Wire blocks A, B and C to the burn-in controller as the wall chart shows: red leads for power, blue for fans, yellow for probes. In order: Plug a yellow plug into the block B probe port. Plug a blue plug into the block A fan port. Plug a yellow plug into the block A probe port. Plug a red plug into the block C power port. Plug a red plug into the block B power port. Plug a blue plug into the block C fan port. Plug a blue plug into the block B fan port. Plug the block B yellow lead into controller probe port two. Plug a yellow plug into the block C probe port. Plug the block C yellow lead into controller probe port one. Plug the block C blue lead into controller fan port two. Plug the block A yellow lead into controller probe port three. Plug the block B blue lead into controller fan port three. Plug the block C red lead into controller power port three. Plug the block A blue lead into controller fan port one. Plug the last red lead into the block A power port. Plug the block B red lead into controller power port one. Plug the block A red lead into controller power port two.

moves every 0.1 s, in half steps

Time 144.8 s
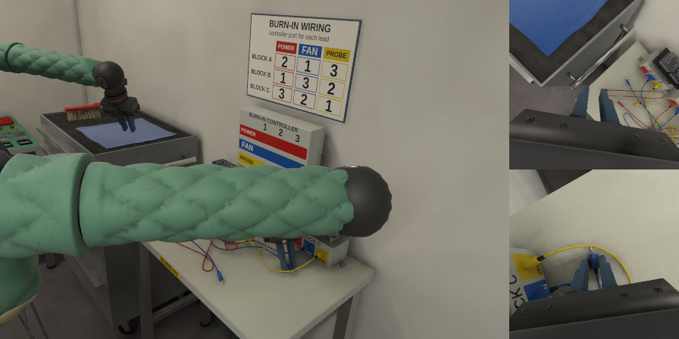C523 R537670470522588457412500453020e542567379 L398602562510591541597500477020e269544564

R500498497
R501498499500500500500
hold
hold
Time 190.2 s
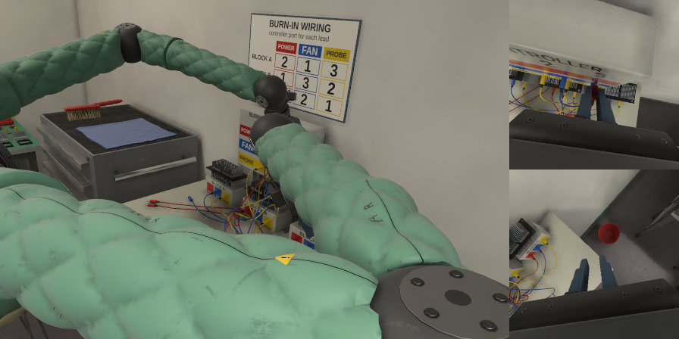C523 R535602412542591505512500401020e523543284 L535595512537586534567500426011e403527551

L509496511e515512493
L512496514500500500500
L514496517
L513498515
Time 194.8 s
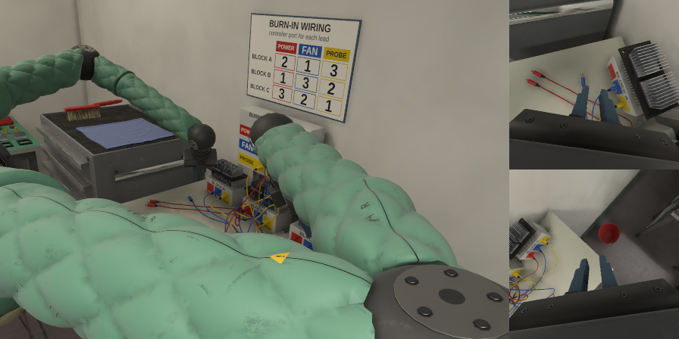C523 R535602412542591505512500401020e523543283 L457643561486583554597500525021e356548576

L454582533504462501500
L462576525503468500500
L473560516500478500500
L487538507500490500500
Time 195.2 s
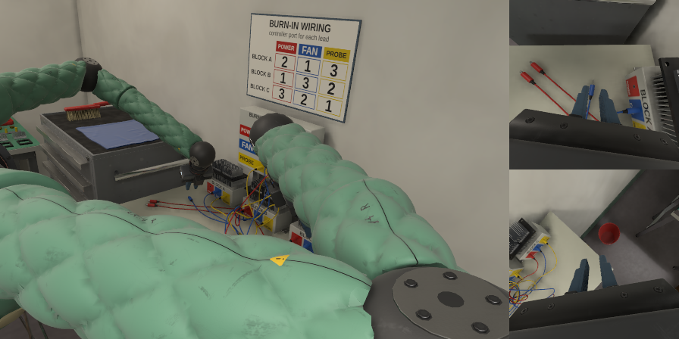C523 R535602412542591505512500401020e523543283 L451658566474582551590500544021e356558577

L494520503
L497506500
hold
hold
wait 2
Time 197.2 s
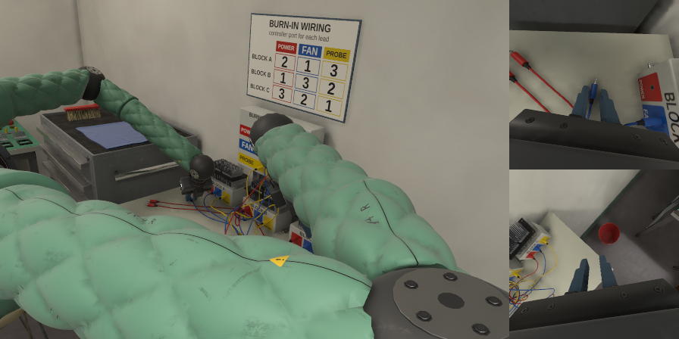C523 R535602412542591505512500401020e523543283 L450670568475583550589500545021e358565576

L497498500500500500480
hold
hold
hold
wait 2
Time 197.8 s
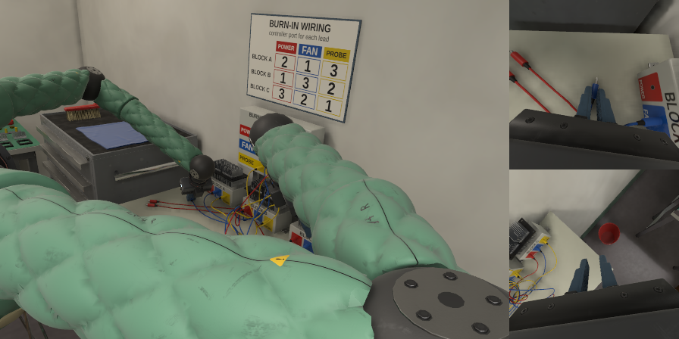C523 R535602412542591505512500401020e523543283 L450670568474583550589500545011e358566576

L497474500
L500446497500502500500
L505420489500508500500e500456500
Re507498513 L510402479500514500500
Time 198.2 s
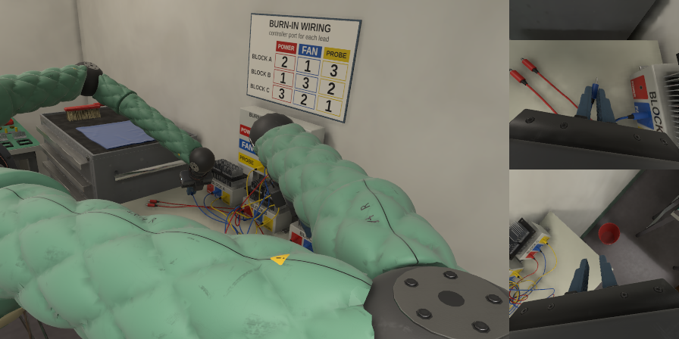C523 R535602412542591505512500401020e523543283 L451660567476583551590500543011e356560577

L515392473500518500500
L517396471500520500500
L522392469500522500500e507442493
L522400466500524500500
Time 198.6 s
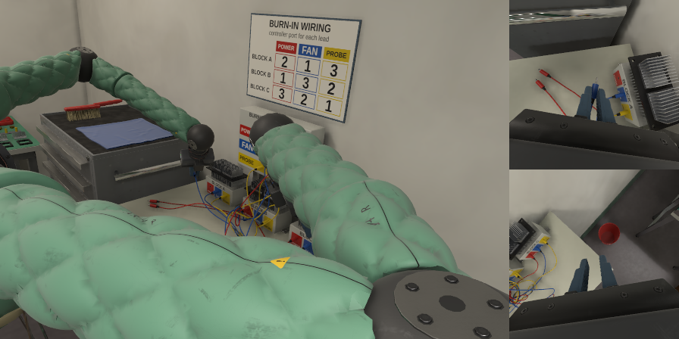C523 R535602412542591505512500401020e523544283 L455638560484583554596500529011e354548576

L528398463500528500500
L531400460500530500500
L533406454500532500500
L539408451500536500500
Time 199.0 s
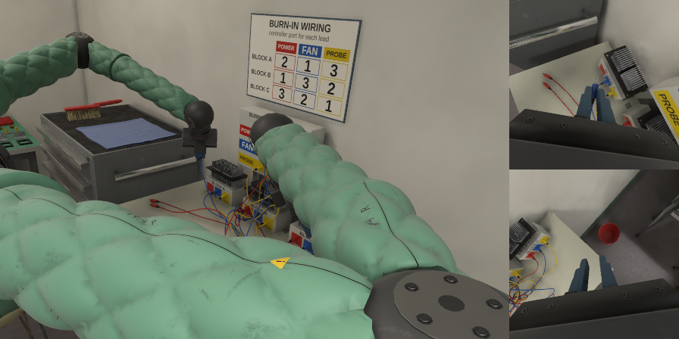C523 R535602412542591505512500401020e523544283 L462617552496583556600500507011e355537574

L545414448500540500500e524454484
L547424448500542500500
L554436444500546500500
L560450441500548500500
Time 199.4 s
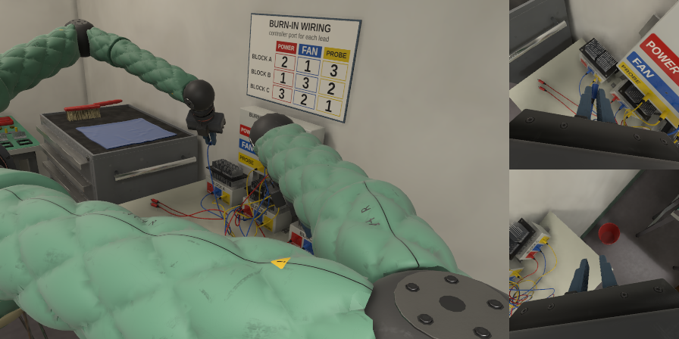C523 R535602412542591505512500401020e523544283 L473601540514582555597500475011e359527571

L567474445500550500500
L576494448500550497500e548504488
L583520458500550497500
L586536472499546499500
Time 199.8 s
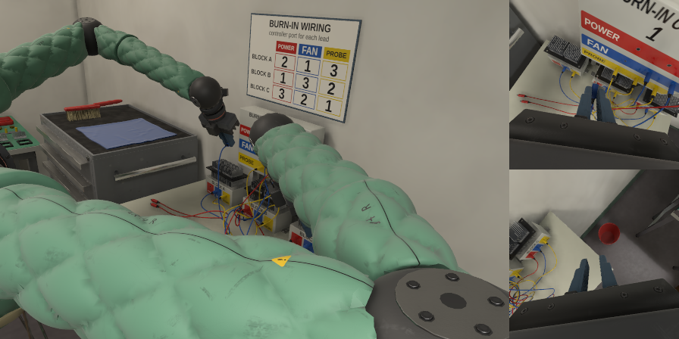C523 R535602412542591505512500401020e523543284 L490599529533582547581501442011e367527569

L579544496499534499500
L571540513500524497500
L550528520500514497500
L531514519
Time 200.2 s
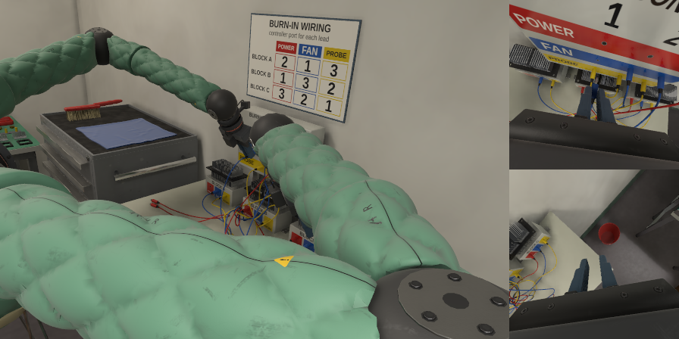C523 R535602412542591505513500401020e523543284 L505608530541582539568500427011e374533568

L513504513
L503500506500500500500
hold
hold
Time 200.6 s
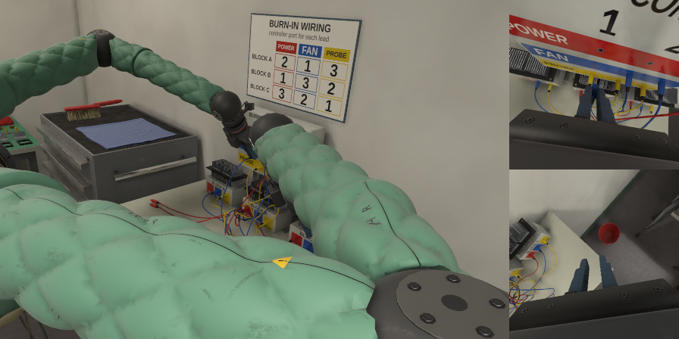C523 R535602412542591505512500401020e523543283 L508609531542582539568500427011e375534568

hold
hold
hold
L497496511
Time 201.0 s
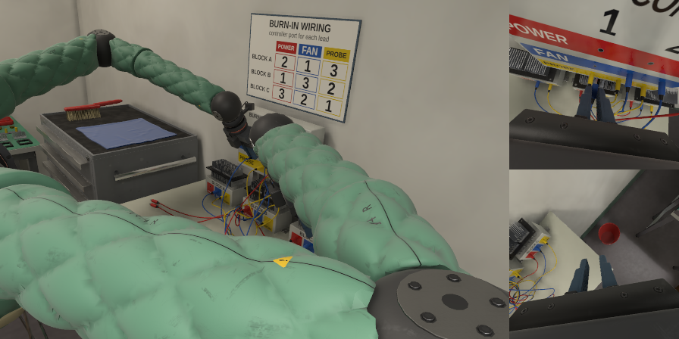C523 R535602412542591505512500401020e523543283 L508609531542582539568500427011e375534568

L499496521
L502496521
L507498515
L510498513
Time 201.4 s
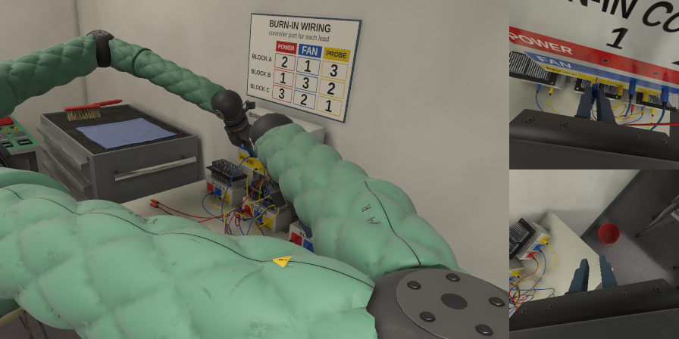C523 R535602412542591505512500401020e523543283 L509609535542582539568500427011e375535568

L510496510e517502494
L507496510
L507496510
L509498511
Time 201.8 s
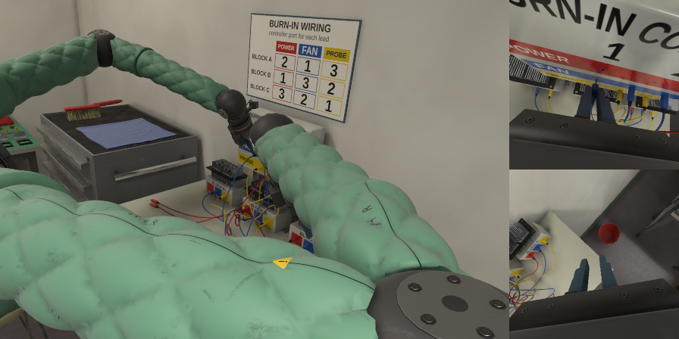C523 R535602411542591505512500401020e523544283 L511609537541582539568500427011e376534568

L512498514
L513498515
L514498517
L512498514
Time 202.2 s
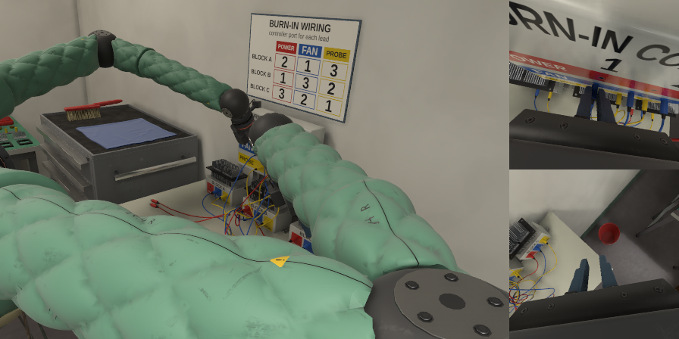C523 R535602412542591505512500401020e523543284 L513609539541583538568500427011e377535567

L507498513
hold
hold
L504498507
L500498503
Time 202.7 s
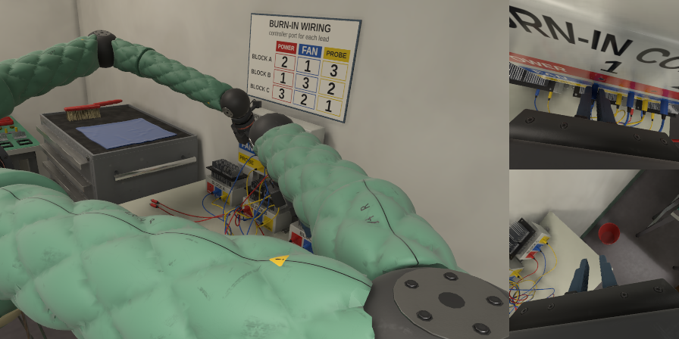C523 R535602412542591505512500401020e523543284 L513609539540583538568500427011e377535567

L497498500
L496498499
hold
hold
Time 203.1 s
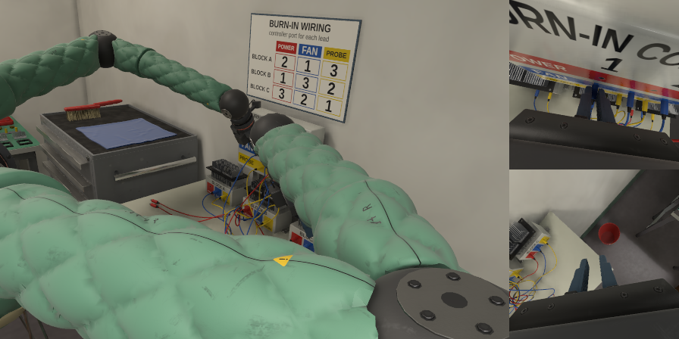C523 R535602412542591505512500401020e523543283 L513609539541582539568500427011e377535567

L497498500500500500510
hold
hold
hold
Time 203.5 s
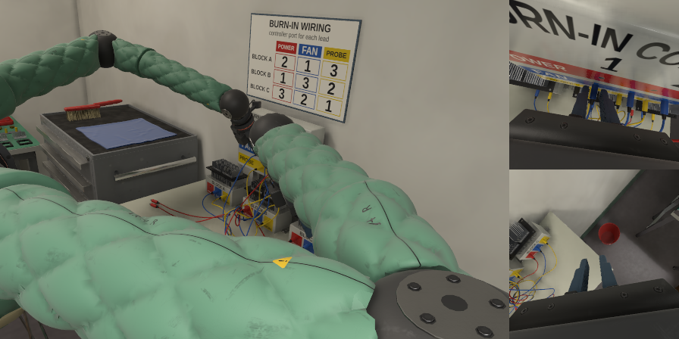C523 R535602412542591505512500401020e523544283 L513609539541582539568500427021e377535567

hold
L496496501
hold
hold
hold
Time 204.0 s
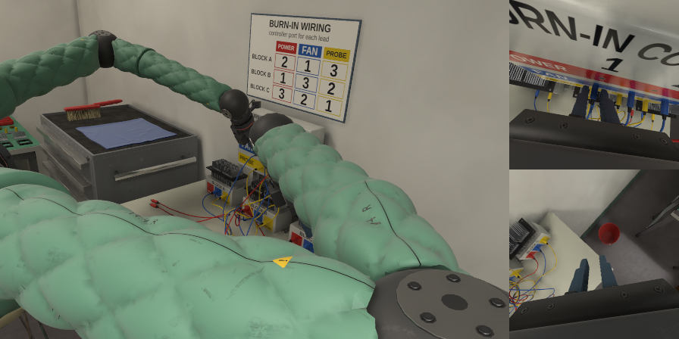C523 R535602412542591505512500401020e523543283 L513609539541582539568500427021e377535567

L489476492
L477458483
L454452478500492500500
L433464477500482500500
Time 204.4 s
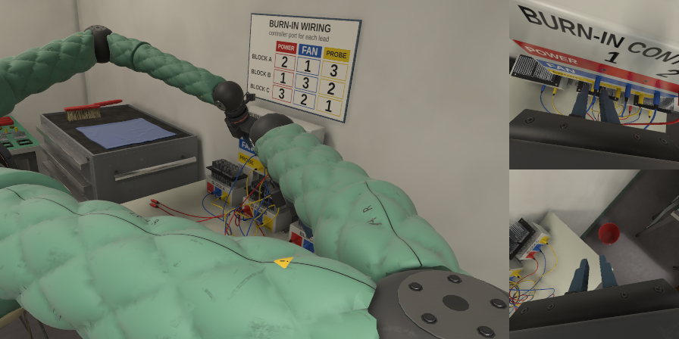C523 R535602412542591505512500401020e523544283 L506601536540582540571500430021e373531568

L416490488500470500500e480488503
L407518507500458500500e479500507
L407534518500450500500e486512509
L407540521500448500500e489518509
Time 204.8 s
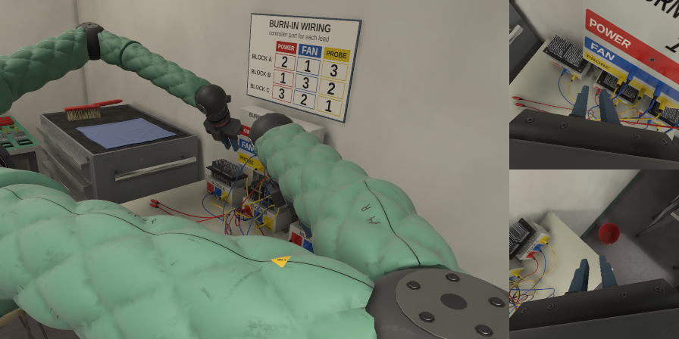C523 R535602412542591505512500401020e523543283 L488605537526582551589500455021e367530570

L411542523500450500500
L413544524500448500500
L413542524501448501500
L414544525500450503500
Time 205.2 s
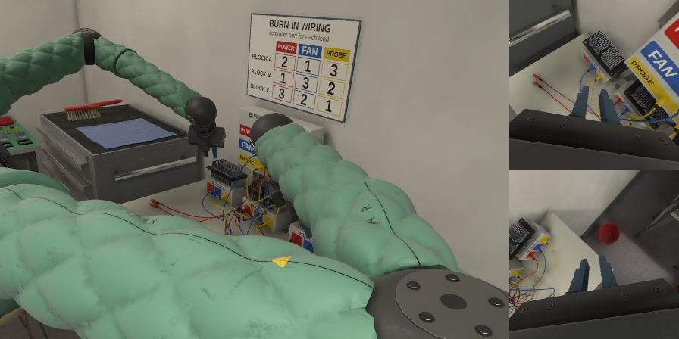C523 R535602412542591505512500401020e523544283 L469615542506582557600500491021e362534572

L417546525499450501500
L417548525500448500500
L418548524501450501500e485536510
L418550524501450501500e478536512
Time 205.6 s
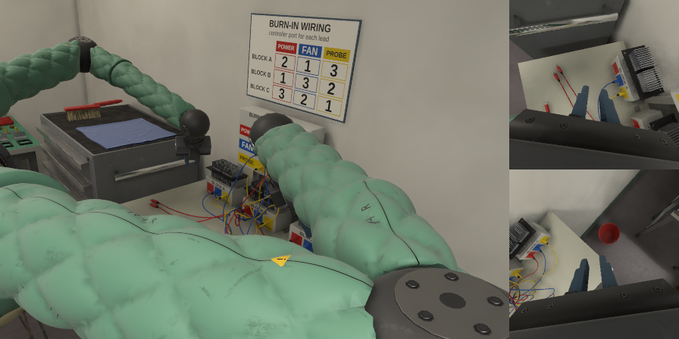C523 R535602412542591505512500401020e523543283 L452626547484582555596500528021e356541575

L420550525500450500500e472540512
L421554524500452500500e473544510
L421556524500452500500e472542509
L423560522500452500500
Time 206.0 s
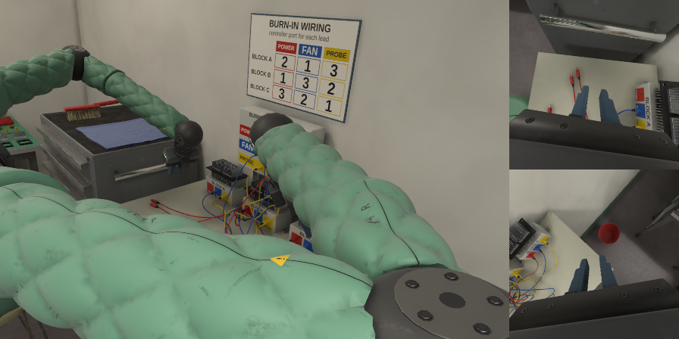C523 R535602412542591505512500401020e523543283 L436638553466582546580500561021e348549577

L425564522500452500500
L432566521500456500500
L441566518500462500500
L452562515500468500500
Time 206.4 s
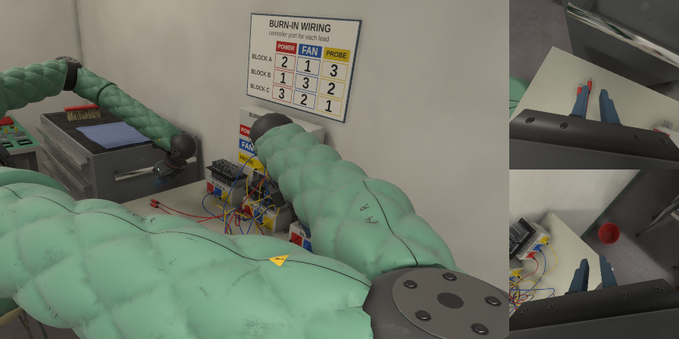C523 R535602412542591505512500401020e523544283 L422653557453582533557500582021e339559579

L470550508500480500500
L483536503500490500500
L493518502
hold
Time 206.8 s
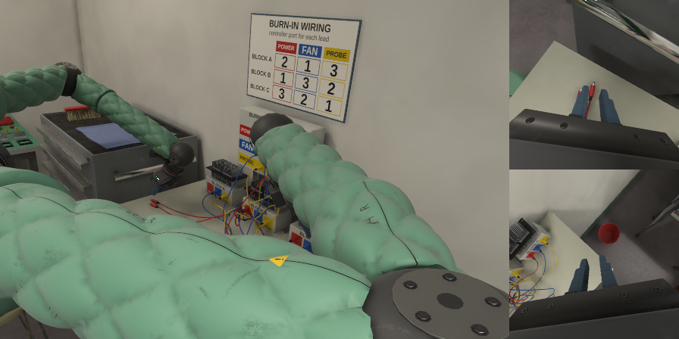C523 R535602412542591505512500401020e523544283 L419660558451582530551500586021e337564579

L499500499
hold
hold
hold
L494512503e511502500
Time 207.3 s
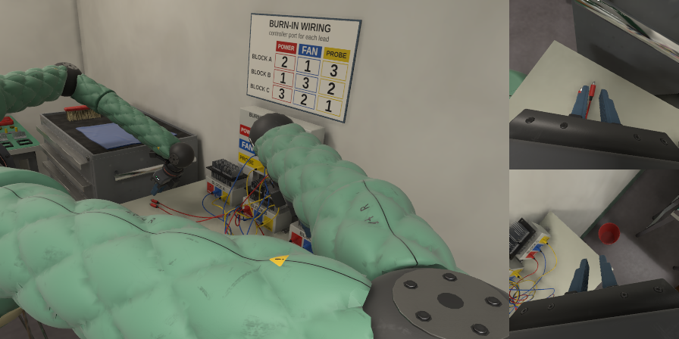C523 R535602412542591505512500401020e523544283 L420660558451582530551500586021e337564579

L490528504500502500500
L492536503
L493536502
L496528501499500499500
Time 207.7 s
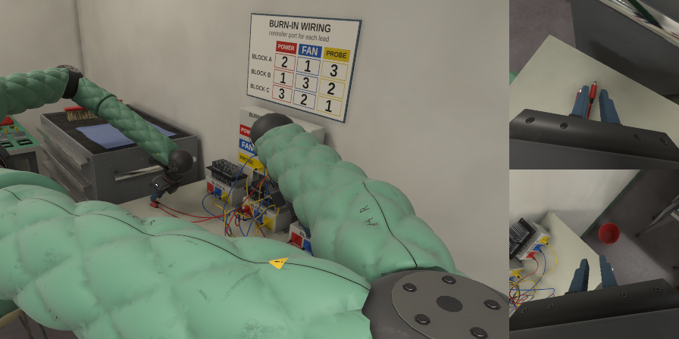C523 R535602412542591505512500401020e523544283 L418667558451582530552500586021e338567579

L497518500
L496512499499500499480
hold
hold
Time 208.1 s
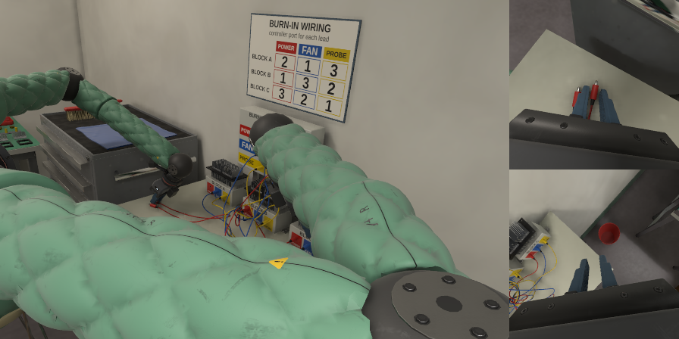C523 R535602412542591505512500401020e523544283 L418670558451582529552500586011e338568579

hold
hold
hold
hold
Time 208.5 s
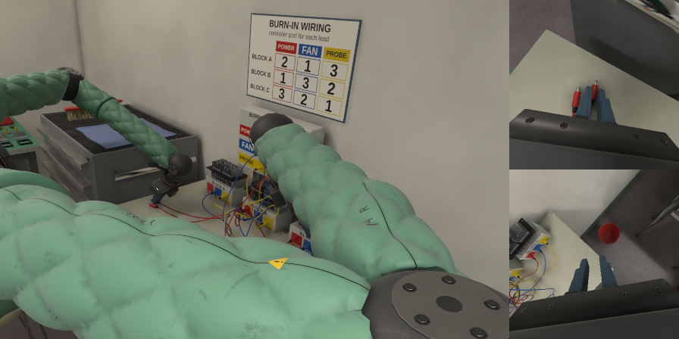C523 R535602412542591505512500401020e523544283 L418670558451582529552500586011e338568579

L500478500500504500500
L504460504500512500500
L516460510500528500500
L527470515500544500500
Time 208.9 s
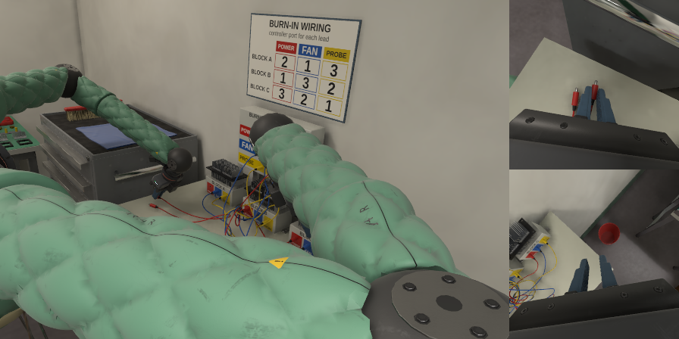C523 R535602412542591505512500401020e523544283 L420664559455582534560500580011e337565579

L534480516500552500500e521476498
L536486518501554499500e518474498
L537488516501554499500e513482498
Re504490510 L536490515500552500500e507486501
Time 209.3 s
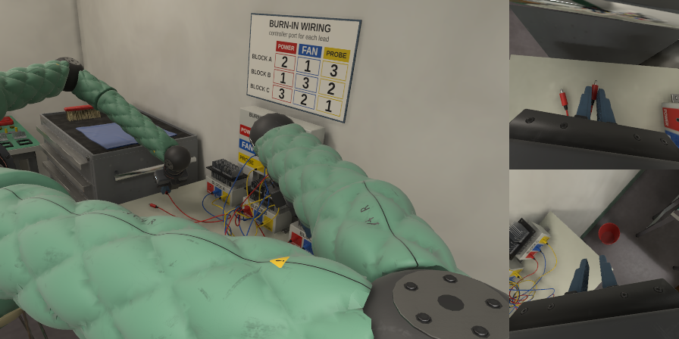C523 R535602412542591505512500401020e523544283 L428661563471582549586500550011e339559579

L537490514500554500500
L538490515499556499500
L538494515499554499500
L538494515499552499500
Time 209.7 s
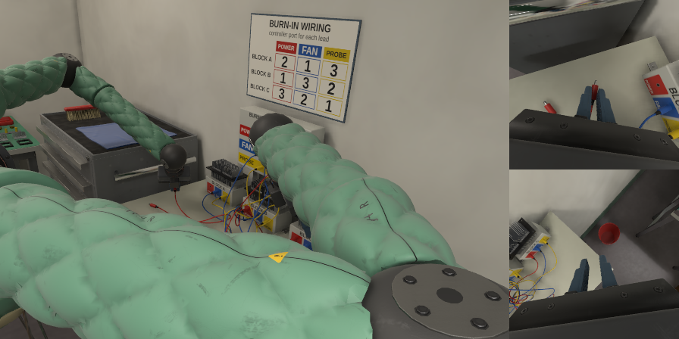C523 R535602412542591505512500401020e523543283 L437660566493582556599500512011e337556579

L540496514500554500500e494488500
L540496514500554500500e492490500
L538498512499554499500e489488500
L538500512499556499500e483500500
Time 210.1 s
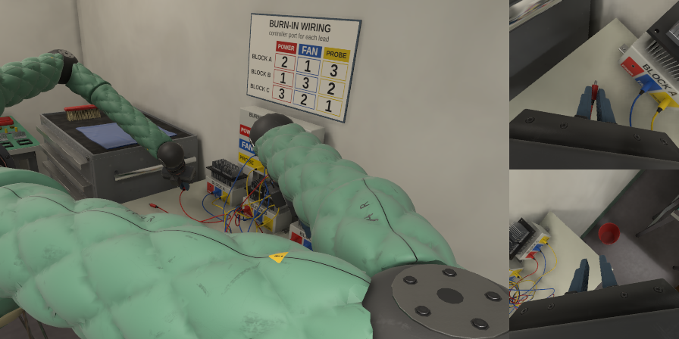C523 R535602412542591505512500401020e523543283 L446659569515583554596501472011e334553579

L541500512499554499500e479520502
L540502514499552499500e479528502
L538504515500548497500
L536508512500544497500
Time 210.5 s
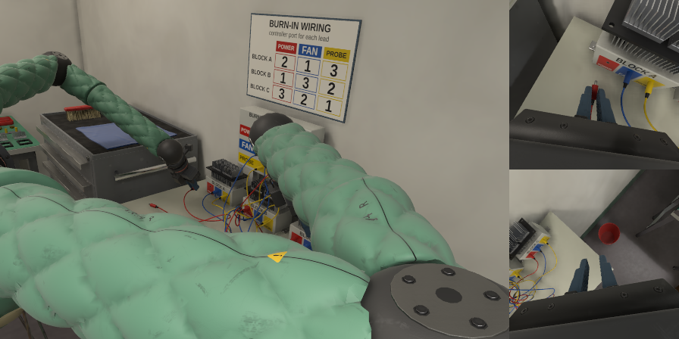C523 R535602412542591505512500401020e523543283 L455660572534583544579500438011e329555579

L528510511500532500500
L519508510500518500500
L510506507500508500500
L503502503500504500500
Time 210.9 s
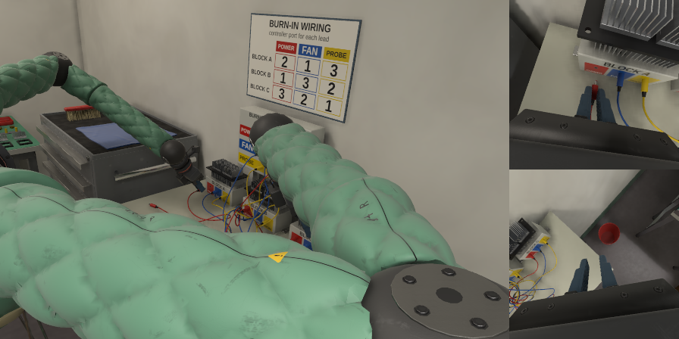C523 R535602412542591505512500401020e523543283 L460663574541583538567501426011e329556579

hold
hold
L500498508499500499500
L503498517
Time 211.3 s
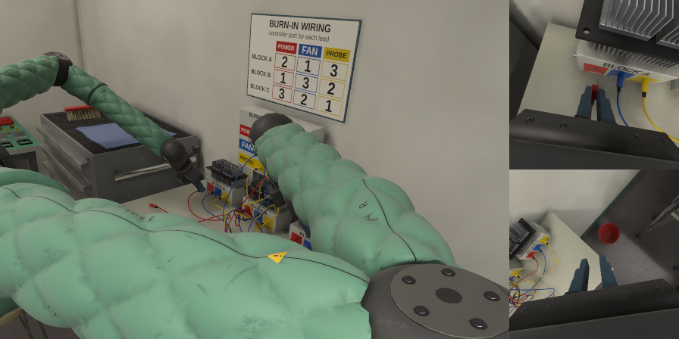C523 R535602412542591505512500401020e523543283 L460663575542583538567500426011e329556579

L507498518
L509498514
L509498511
L510496510
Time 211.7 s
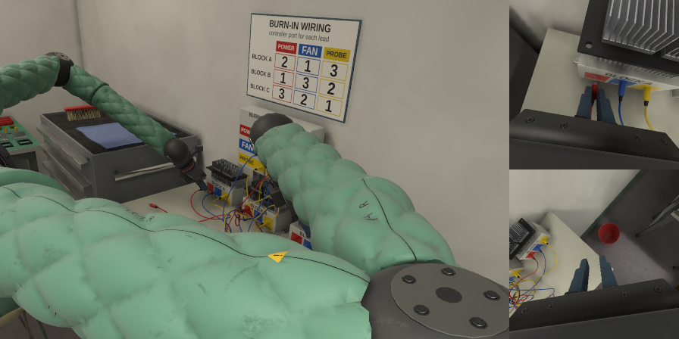C523 R535602412542591505512500401020e523543283 L463663578542583537567500425011e331556579

L510496510
L510498513
L513498513
L516498515
